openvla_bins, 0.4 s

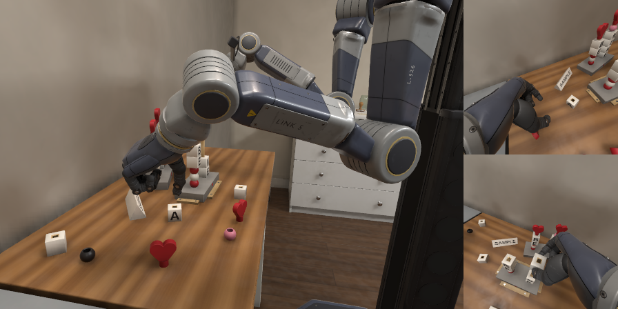R -83 -113 788, -9 99 -12, -98 -7 16, 15, tips 15 25 124, 15 65 125, 7 45 63, -10 42 56, -22 42 51. L -124 59 502, 5 77 64, 98 8 -17, 23, tips 15 -21 124, 15 -73 125, 7 -44 74, -10 -40 66, -21 -39 60. Base. Camera 321, 2 -96 -28

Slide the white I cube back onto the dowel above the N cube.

127 148 134 126 128 127 0 128 128 128 128 128 128 128 128 128 128 128 128 128 128 128 128 128 128 128 128 128 59 128 128 128 128 128 128 128 128 128 128 128 128 128 128 128 128 128 128
